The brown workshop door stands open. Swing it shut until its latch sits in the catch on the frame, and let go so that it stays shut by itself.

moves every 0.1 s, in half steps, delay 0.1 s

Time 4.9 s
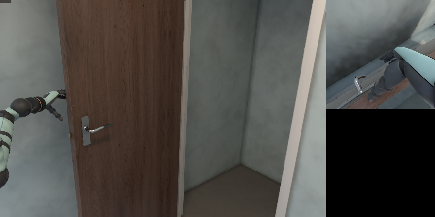C521 R393626579552567553503436577096t515488623i526605624m505606625r484606622l460601604e366640458

R587500437503518507500l500501500
R592500444503522507500
R593500448503524505500
R596498453504524503500
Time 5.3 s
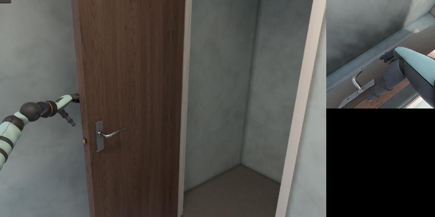C521 R416626565558568545520435573096t515488623i526605624m505606625r484606622l460602603e361639449

R598498453504524501500
R599498458504524501500
R601496460504524501500
R602496464504524501500
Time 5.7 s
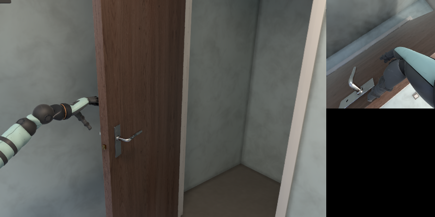C521 R435626556564568537531434568096t515488623i526605624m505606625r484606622l460602603e354639454

R602496466502524500500
R603496470502522498500
R605496473504520499500l500499500
R606498475502518498500l500501500
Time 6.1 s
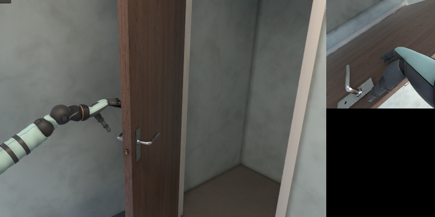C521 R459625549569567527542432560096t515488623i526605624m505606625r484606622l460602603e358641465

R606496477502516498500
R605496481502514498500
R607496483503512496500l500498501
R608494488503512496500l500499501
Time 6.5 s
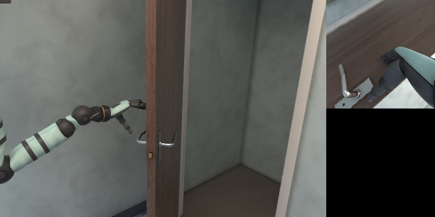C521 R483624545573565521547430554096t515488623i526605624m505606625r484605622l460602603e370641476

R608496488502510498500l500501500
R607494492503508496500
R607494494501508496500
R608494500501508496500
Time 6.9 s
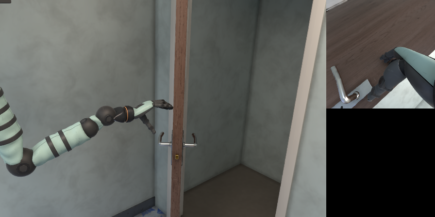C521 R507623543575563517549429550096t515488623i526605624m505606625r484606622l460602603e387638483

R608494502501506496500
R607492504500504498500
R607492506500504498500
R606492510500504498500
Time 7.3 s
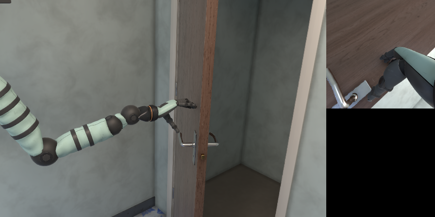C521 R531621544577562514549427548096t515488623i526605624m505606625r484605622l460603603e406629489

R604492511498502500500r500502500
R597490512498502500500
R591490513498502502500r500502499
R579492513497502504500
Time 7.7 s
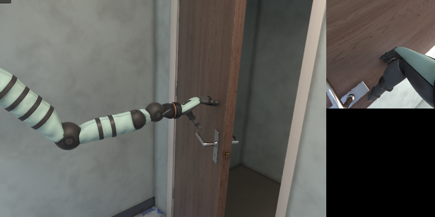C521 R553619547578562512550428548096t515488623i526605624m505606625r484607622l460603603e425615495

R563492510497502504500r500499500
R533496506497500504500
R510500502
hold
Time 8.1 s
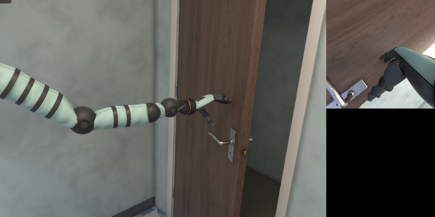C521 R562618548576564510552430549096t515488623i526605624m505606625r484606622l460603603e433606497

hold
hold
R472508499502500500500
R444516496504498501500
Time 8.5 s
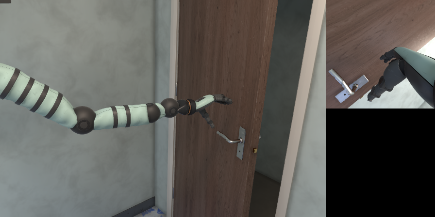C521 R560618548576564511552429548096t515488623i526605624m505606625r484606622l460603603e431608496

R418528491504496503500
R409526487506496503500
R403530488507496503500
R402530490506496503500
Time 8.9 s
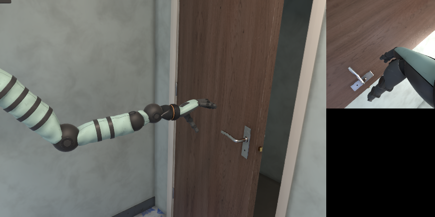C521 R540625546574565516552429547096t515488623i526605624m505606625r484606622l460603603e414624491

R402526490506496503500
R402526490506496503500
R403528488506496503500
R403526488506496503500
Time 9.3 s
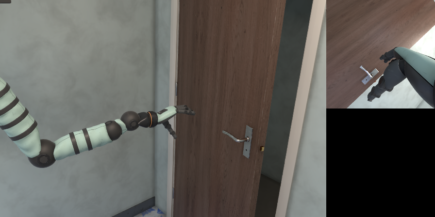C521 R518631543572566521552428546096t515488623i526605624m505606625r484606622l460603603e395635484

R403526488506496503500
R405526488506496503500
R403526488505496505500
R401526486505496505500
